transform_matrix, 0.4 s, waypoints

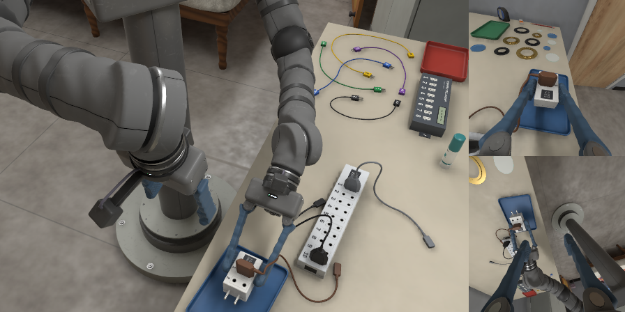R 636 -212 250, -24 18 -96, -83 -54 10, 76. L 699 -133 62, 48 -73 -49, -84 -55 0, 44. Camera 1015 -341 762, -59 35 -73, 50 86 0
right matrix: 0.502 -0.832 -0.236 0.636 -0.819 -0.545 0.179 -0.212 -0.277 0.104 -0.955 0.250; gripper: 0.076
left matrix: 0.266 -0.838 0.476 0.699 -0.415 -0.546 -0.728 -0.133 0.870 -0.004 -0.493 0.062; gripper: 0.044

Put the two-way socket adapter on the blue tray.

right matrix: 0.501 -0.832 -0.238 0.636 -0.819 -0.545 0.179 -0.212 -0.278 0.105 -0.955 0.250
left matrix: 0.267 -0.837 0.478 0.699 -0.417 -0.547 -0.726 -0.137 0.869 -0.006 -0.495 0.051; gripper: 0.034
